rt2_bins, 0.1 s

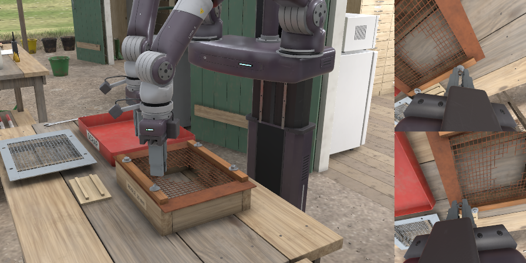R 457 -33 144, 0 1 -100, 29 96 1, 12. L 566 167 139, 1 0 -100, 84 55 1, 12. Base. Camera 1095 825 532, -66 -67 -34, -71 70 0

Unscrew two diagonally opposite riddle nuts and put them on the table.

0 145 119 127 128 128 106 255 127 129 129 129 127 116 255 128 128 128
